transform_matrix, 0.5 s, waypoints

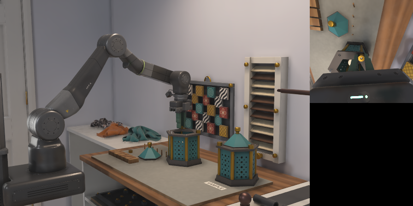R 699 -27 991, 0 0 -100, 98 21 0, 19. Base. Camera -364 -1486 1325, 53 84 -12, 85 -53 -1
matrix: -0.207 0.978 -0.001 0.699 0.978 0.207 -0.003 -0.027 -0.002 -0.002 -1.000 0.991; gripper: 0.019
base: 0.000 0.000 0.000

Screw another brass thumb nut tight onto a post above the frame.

matrix: 0.790 0.613 0.003 0.699 0.613 -0.790 -0.005 -0.028 0.000 0.006 -1.000 0.991; gripper: 0.000
